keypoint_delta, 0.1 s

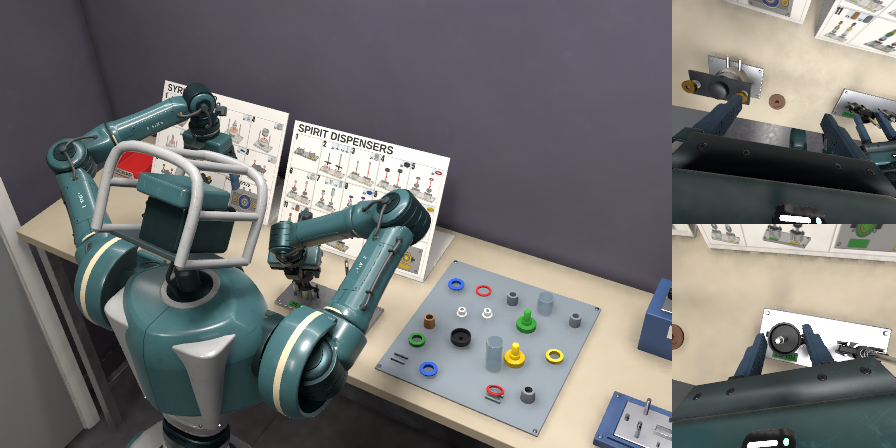R -162 1206 1346, 8 87 49, 99 0 -17, 50. L -361 1054 1522, 0 100 0, 85 0 -53, 110. Base. Camera 2175, -5 62 78, 100 7 0

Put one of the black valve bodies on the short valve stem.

R500500501494500500507500498 L500500500
